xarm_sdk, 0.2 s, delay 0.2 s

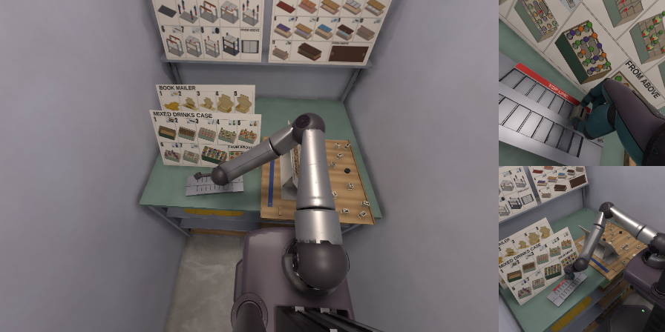R 458 303 37, 1 -3 -100, 99 11 0, 9, tips 16 30 124, 15 64 125, 6 45 63, -10 43 56, -22 42 51. Base. Head 3 57. Camera 12 158 842, 54 3 -84, 5 -100 0
arm.set_servo_cartesian([457.9, 302.9, 36.9, 179.8, 1.8, 96.4])
arm.set_gripper_position(78)
arm.move_thumb(15.6, 30.3, 123.7)
arm.move_index(15.4, 63.8, 125.0)
arm.move_middle(6.5, 44.6, 63.0)
arm.move_ring(-10.5, 42.5, 55.6)
arm.move_little(-22.0, 41.5, 50.7)
base.move(0.0, 0.0, 0.0)
head.move(2.8, 57.3)

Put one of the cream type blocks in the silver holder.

arm.set_servo_cartesian([457.9, 302.8, 36.9, 179.8, 1.8, 96.3])
arm.set_gripper_position(122)
arm.move_thumb(15.4, 27.1, 123.8)
arm.move_index(15.1, 67.3, 125.0)
arm.move_ring(-10.7, 42.8, 55.3)
arm.move_little(-21.5, 41.5, 50.7)
base.move(-0.2, 0.2, 0.0)
